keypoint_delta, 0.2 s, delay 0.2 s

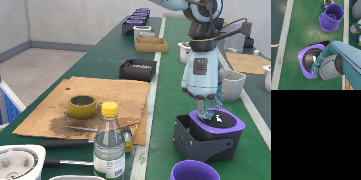R 238 309 659, 48 76 44, -35 63 -70, 7, tips 18 50 146, 20 61 149, 4 88 150, -12 51 67, -26 50 61. Camera 448, 2 40 92, 100 -5 0

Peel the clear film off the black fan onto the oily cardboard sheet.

R497516494501492506507485517t508541476i508461475m499512502r500500500l501499501
